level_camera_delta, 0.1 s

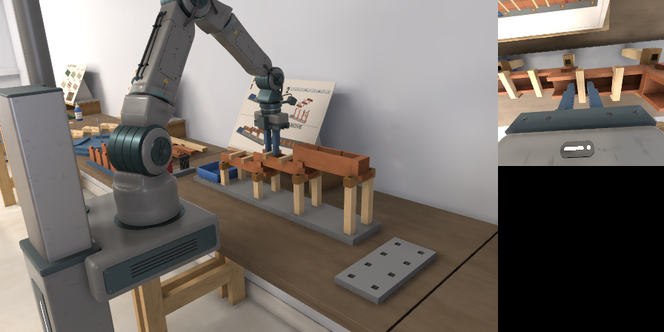R 54 367 1255, 0 100 0, 65 0 -76, 24. Base. Camera 548, -2 32 95, 100 5 0

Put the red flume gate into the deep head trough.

R489458507500500500500 B500500500
